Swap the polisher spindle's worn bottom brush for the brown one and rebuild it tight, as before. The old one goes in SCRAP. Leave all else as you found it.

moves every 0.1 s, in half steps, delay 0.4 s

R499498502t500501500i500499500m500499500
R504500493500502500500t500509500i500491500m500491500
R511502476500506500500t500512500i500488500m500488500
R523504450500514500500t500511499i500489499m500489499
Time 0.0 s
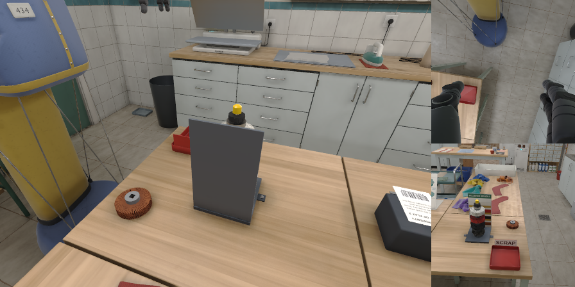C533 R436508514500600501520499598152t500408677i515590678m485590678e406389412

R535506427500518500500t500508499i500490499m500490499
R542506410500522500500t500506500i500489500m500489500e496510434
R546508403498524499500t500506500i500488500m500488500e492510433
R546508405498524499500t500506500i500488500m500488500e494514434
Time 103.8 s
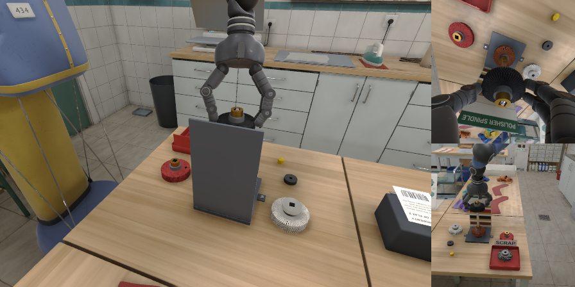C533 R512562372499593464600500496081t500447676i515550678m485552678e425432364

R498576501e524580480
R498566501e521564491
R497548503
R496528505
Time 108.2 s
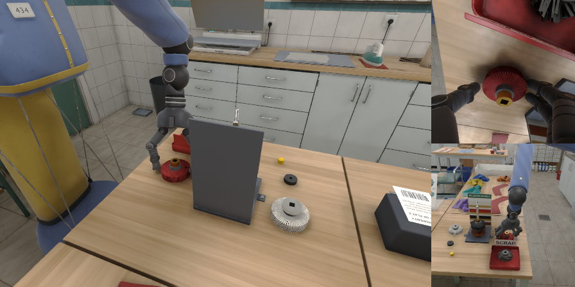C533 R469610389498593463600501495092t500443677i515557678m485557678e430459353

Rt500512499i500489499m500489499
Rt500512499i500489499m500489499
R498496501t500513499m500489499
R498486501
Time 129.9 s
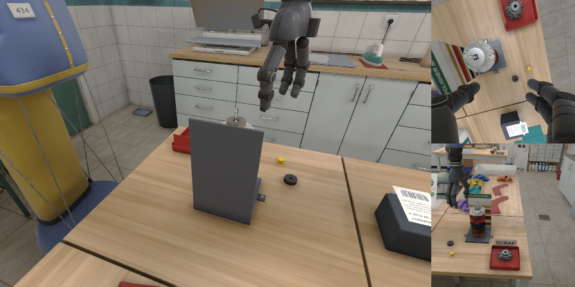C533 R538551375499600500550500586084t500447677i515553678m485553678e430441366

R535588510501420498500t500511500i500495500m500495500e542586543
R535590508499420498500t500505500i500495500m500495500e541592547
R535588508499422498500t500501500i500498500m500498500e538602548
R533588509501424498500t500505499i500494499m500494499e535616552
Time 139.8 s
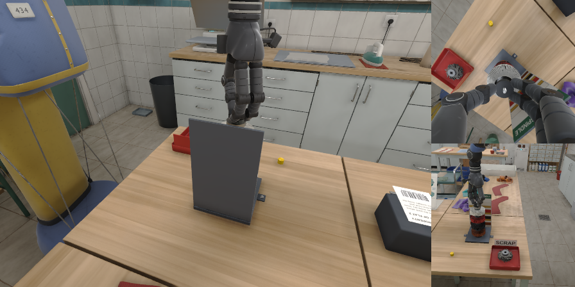C533 R512554371500600500531500405025t500476676i515524678m485523678e411433342

R502498501499600498500t500519492i500484494m500486495
R500498500500602500500t500519493i500484495e507532490
R499498502500602500500i500485495
R499498502498602499500
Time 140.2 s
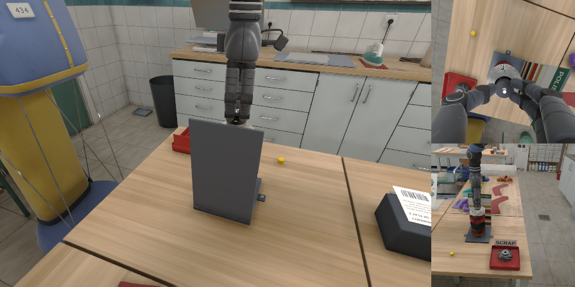C533 R512554371500600500473500404025t500476676i515524678m485523678e412439338

R499498502498602499500
R499498502500600500500
R498498501500598500500e506528493
R498498501498598499500
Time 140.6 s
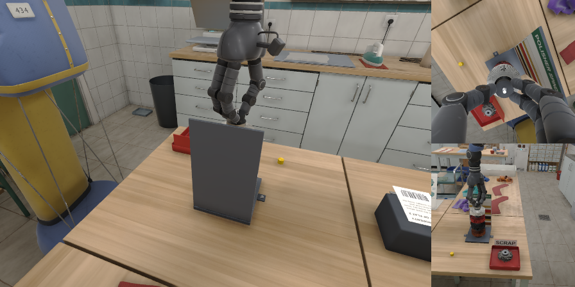C533 R513554370500600500414500449025t500476676i515524678m485523678e412445335

R497498503498596499500
R497498503500596500500
R497498503500596500500t500518493m500487496e509524498
R497498503498596499500
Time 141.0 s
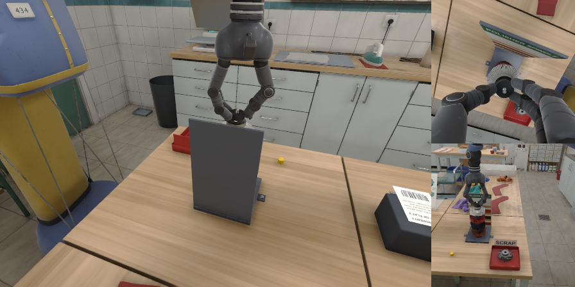C533 R513554370500600500402500522025t500476676i515524678m485523678e412451333

R497498503498596499500
R496498505500596500500e506516500
R496498505500596500500e507506504
R498498506498596499500e505506504
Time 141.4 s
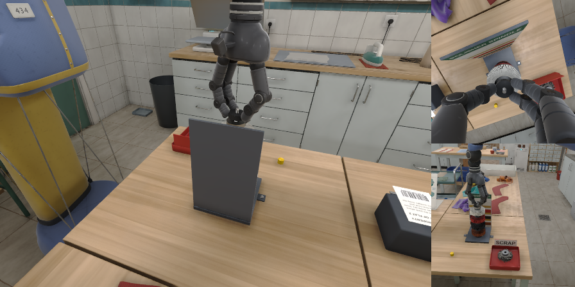C533 R513554369500600500441500581025t500476676i515524678m485523678e413455331

R498498506498594499500e505508504
R498498506500596500500e505506504
R498498506500596500500e505504504
R498498506498596499500e505504504
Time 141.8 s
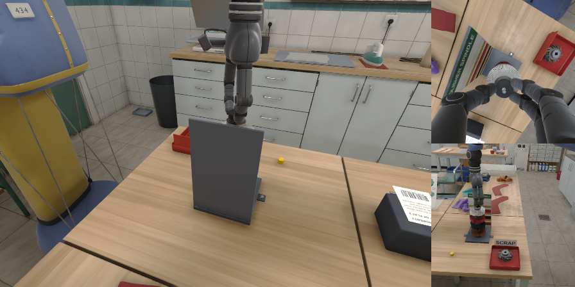C533 R512554369500600500510500600025t500476676i515524678m485523678e413457330

R498498506498596499500e505506504
R498498506498596499500e505506504
R500498506500596500500e505506504
R500498506500594500500e505506504
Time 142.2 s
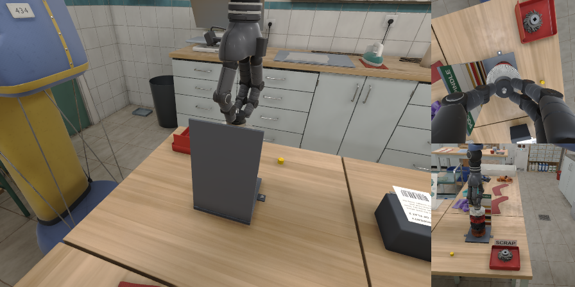C533 R512554369500600500573500568025t500476676i515523678m485523678e413457330

R500498506498594499500i500486495m500488496e507504506
R500498506498586499500t500509497i500493498m500494498e505490510
R501498504499570498500t500499500i500500501m500500501
R499498504500530500500t500498500i500502500m500502500
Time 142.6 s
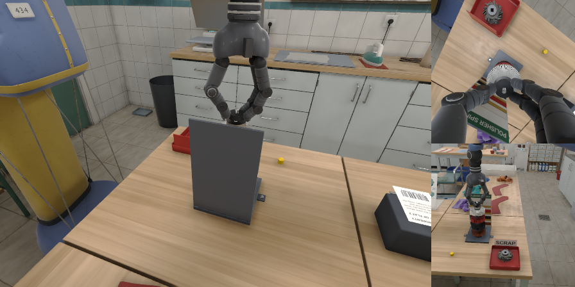C533 R512554370500600500600500502025t500476676i515523677m485523678e413457330

R499498504500480500500t500498500i500503500m500503500
R499500504500438500500t500497500i500504500m500504500
R498496501500414500500t500495500i500505500m500506500e500486506
R498494501502406501500t500495500i500504500m500505500
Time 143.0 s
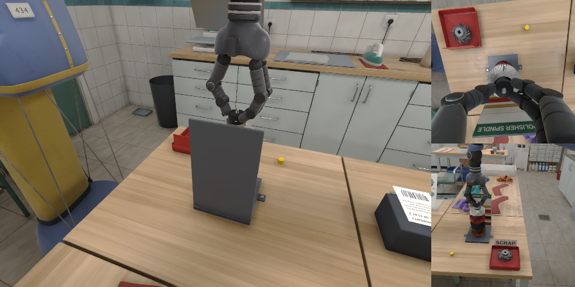C533 R512554370500600500585500448028t500474677i515524678m485524678e413456331

R498494501502402501500t500497500i500503500e503480511
R498498499500402500500t500499500m500501500
R500496500500402500500
R500498500500402500500e503484511
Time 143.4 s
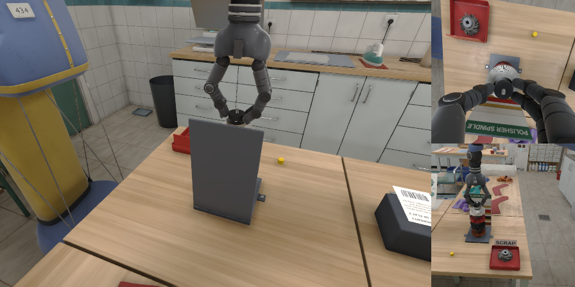C533 R512554370500600500600500494037t500469677i515529678m485529678e412452332

R500496500500402500500
R499494502500402500500e504478516
R499496504500402500500
R499496504502402501500e505478518
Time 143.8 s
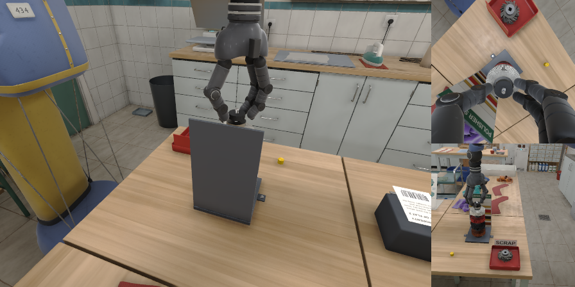C533 R512554370500600500578500563041t500467677i515531678m485531678e412448333

R499496502500402500500
R499496502500402500500
R499496502500398500500e506476523
R499496504500398500500
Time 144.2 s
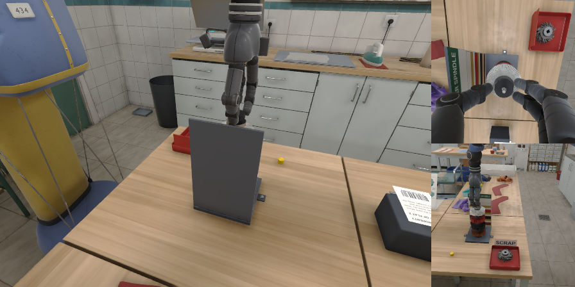C533 R512554370500600500514500599041t500467677i515531678m485531678e411441336

R499494504500398500500
R499496504500398500500e507476525
R499496504500400500500
R499496504500400500500e506474529
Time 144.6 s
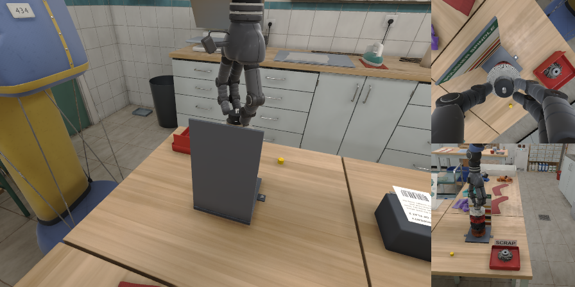C533 R513554370500600500442500582041t500467677i515531678m485531678e411435340

R499496504500398500500
R497496503502394501500
R497496503502396501500e507472533
R497496503500400500500e508478529
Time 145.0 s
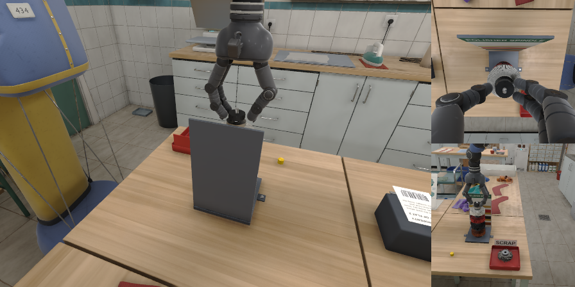C533 R513554370500600500402500519041t500467677i515531678m485531678e411428346

R497496503500406500500e506494514
R497498503500406500500e506506502
R497498503500406500500e504508499
R497496503500406500500e504508499
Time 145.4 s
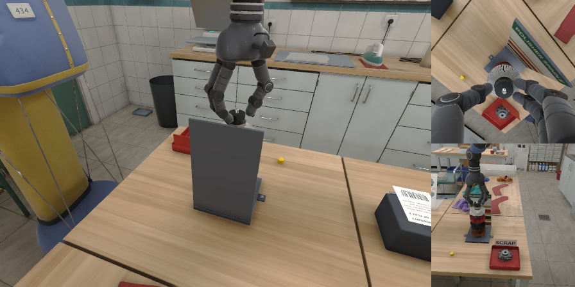C533 R513554370499600500417500443041t500467677i515531678m485531678e411421353

R497496503502406501500e504508499
R497496503502410501500t500505500i500496500m500496500e505510497
R497498503500422500500i500495500m500495500e506524485
R498498501500438500500t500505500m500495500e507534475
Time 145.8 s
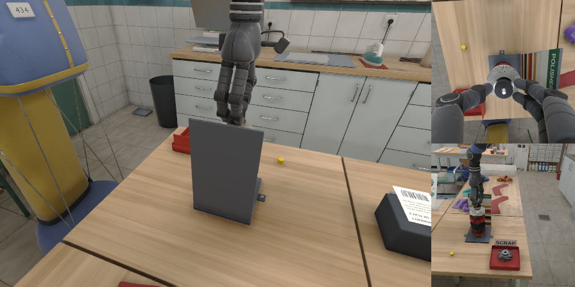C533 R513554370500600500475500403041t500467677i515531678m485531678e411420353

R498498501500466500500t500505500i500495500m500495500
R498496501500488500500t500501500i500499500m500499500e507516496
Rt500516494i500490496m500489496
Rt500529487i500480492m500479492
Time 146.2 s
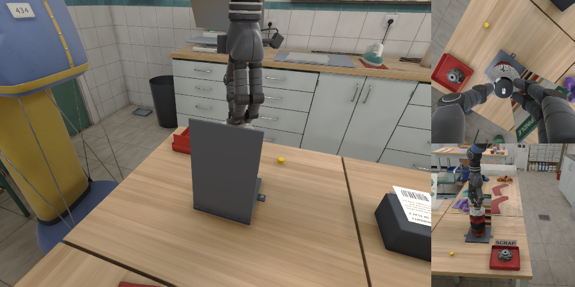C533 R512554371500600500537500407033t500472677i515527678m485527678e411423350

R498496501498506499500t500529487i500481493m500478492
R498496501498526499500t500531485i500480492m500476490e508526486
R499496502500550500500t500534483i500478491m500473489
R499496502500576500500t500533484
